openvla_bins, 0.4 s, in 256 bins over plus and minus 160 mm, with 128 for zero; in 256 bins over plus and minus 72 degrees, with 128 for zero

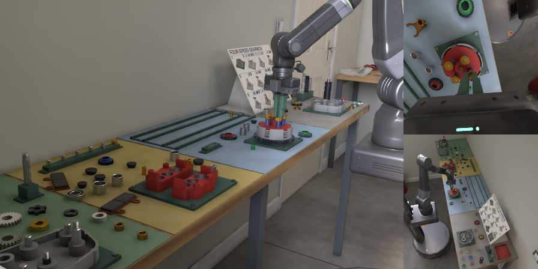R 255 -70 1461, -3 96 27, 69 22 -69, 7. Base. Camera 1283, 3 -96 -27

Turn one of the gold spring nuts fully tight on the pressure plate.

127 120 126 127 156 136 21 128 128 128
